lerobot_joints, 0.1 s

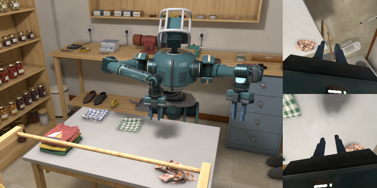R joints 109 24 -103 100 102 -80 73, 449 -56 954, 8 1 -100, -1 100 1, 30. L joints 104 48 -83 72 88 -97 -15, 578 343 1064, 25 0 -97, 61 77 16, 31. Torso joints 329. Base. Camera 1687 150 1661, -89 -20 -41, -21 98 -2
{"right_j1.pos": 109.5, "right_j2.pos": 24.1, "right_j3.pos": -103.3, "right_j4.pos": 100.2, "right_j5.pos": 102.2, "right_j6.pos": -80.1, "right_j7.pos": 73.0, "right_grip.pos": 27, "left_j1.pos": 104.5, "left_j2.pos": 48.1, "left_j3.pos": -82.9, "left_j4.pos": 72.4, "left_j5.pos": 87.8, "left_j6.pos": -97.1, "left_j7.pos": -15.2, "left_grip.pos": 28, "t1.pos": 329.2, "forward.pos": 0.0, "left.pos": 0.0, "turn_left.pos": 0.0}

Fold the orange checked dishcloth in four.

{"right_j1.pos": 109.5, "right_j2.pos": 24.1, "right_j3.pos": -103.3, "right_j4.pos": 100.2, "right_j5.pos": 102.2, "right_j6.pos": -80.1, "right_j7.pos": 73.0, "right_grip.pos": 27, "left_j1.pos": 104.5, "left_j2.pos": 48.1, "left_j3.pos": -82.8, "left_j4.pos": 72.4, "left_j5.pos": 87.8, "left_j6.pos": -97.1, "left_j7.pos": -15.2, "left_grip.pos": 28, "t1.pos": 329.2, "forward.pos": 2.8, "left.pos": 2.6, "turn_left.pos": 0.2}
